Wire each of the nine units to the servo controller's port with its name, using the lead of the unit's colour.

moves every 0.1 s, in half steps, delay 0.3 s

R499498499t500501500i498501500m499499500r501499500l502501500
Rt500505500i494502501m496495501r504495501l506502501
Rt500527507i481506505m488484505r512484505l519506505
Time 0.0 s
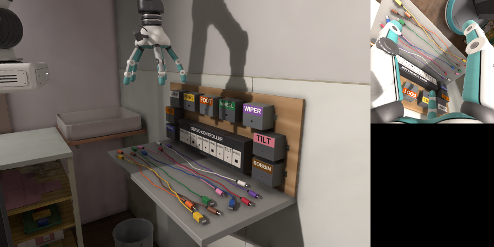C514 R477514453500600500465500594158t500410647i585472647m553573647r447573647l415472647e394392452

Rt500532507i481506505m488484505r512484505l519506505
Rt500532505i481506504m488483504r512483504l519506504
Rt500527501i481506502m488483502r512483502l519506502
Rt500519499i481506501m488483501r512483501l519506501
Rt500514497i481506499m488484499r512484499l519506499
Rt500510496i481506498m488484498r512484498l519506498
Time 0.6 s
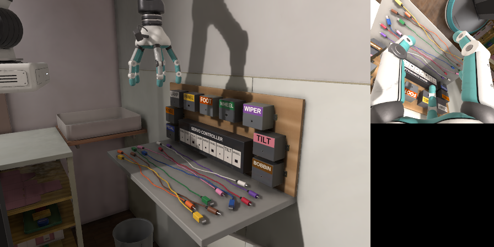C514 R477514453500600500465500594110t500445654i564479652m539554652r461554652l436479652e394392452

Rt500511494i481506497m489485497r511485497l518506497
Ri482506495m491488496r509488496l515505496
Rt500505497i482506494m494491496r506491496l511504496
Ri483506493
Ri483506492
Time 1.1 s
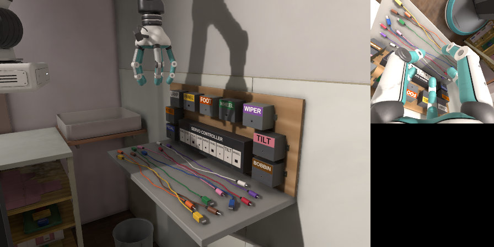C514 R477514453500600500465500594060t500466649i538487651m523532651r477532651l462487651e394392452

Ri484505491
R496498498i485505490
R494498497i485505489
Ri486504488
Ri487504488
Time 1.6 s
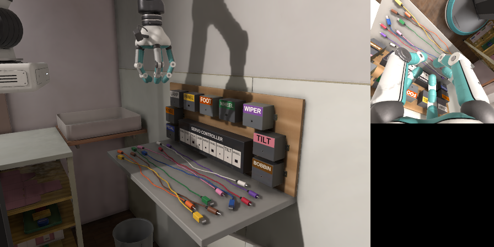C514 R477514453500600500465500594042t500471646i510497639m517524647r483524647l472491647e393392452

Ri488504487
Ri489504486
R499496499i490503486
R499486499i491503485e500490500
R497472497i494502488e500472500
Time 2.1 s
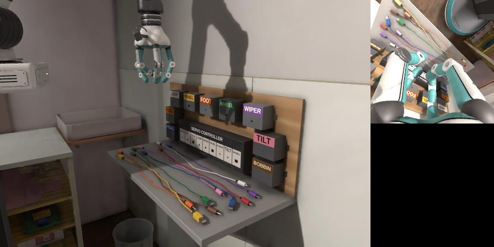C514 R476514452500600500465500594042t500471646i492502624m517524647r483524647l472491647e393392452

R497458497i497501490e500460500
R497448497i499500492e494456500
R499448499e494458500
R497454500e497460500
R497460500e500460500
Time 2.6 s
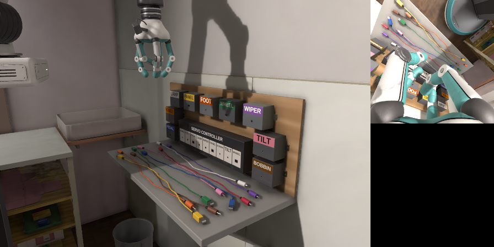C514 R476507452500600500465500594042t500471646i480506603m517524647r483524647l472491647e393385452

R497462497e501460499
R497464497e503460500
R497474497e507466499
hold
hold
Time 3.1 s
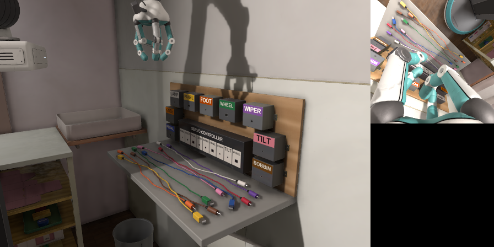C514 R476496452500600500465500594042t500471646i480506599m517524647r483524647l472491647e392374452

hold
hold
hold
R497498500 B500498502
B503488508
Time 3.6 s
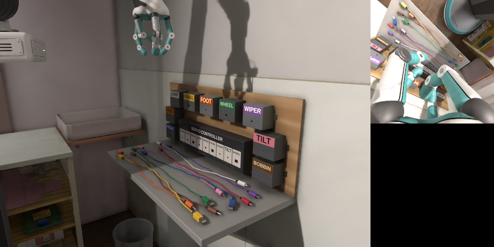C514 R476494452500600500465500594042t500471646i480506599m517524647r483524647l472491647e393372452

B506474519
B510460529
B512450536
B513445539
B513445539
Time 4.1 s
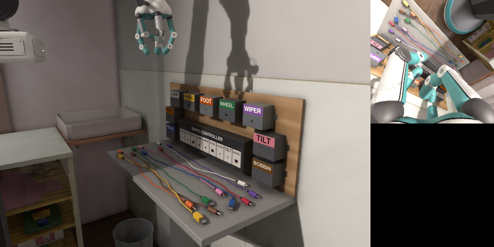C514 R481493451500600500460500592042t500471646i480506599m517524647r483524647l472491647e399372446

B512451536
B510460530
B507474520
B503489509
hold
